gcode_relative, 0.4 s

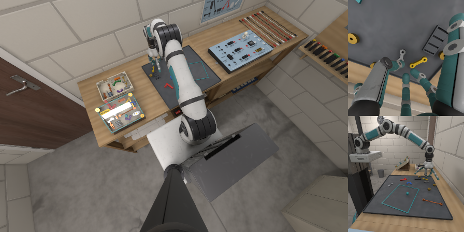R 749 -112 64, 0 0 -100, 47 88 0, 22, tips 0 -19 146, 113 -36 129, 11 15 147, -11 15 146, -112 -36 130. Base. Camera -8 157 825, 31 -19 -93, -51 -86 0

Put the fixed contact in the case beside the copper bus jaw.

G91 G1 X3.1 Y10.6 Z-2.2 A0.1 B0.2 C30.1 S21.9
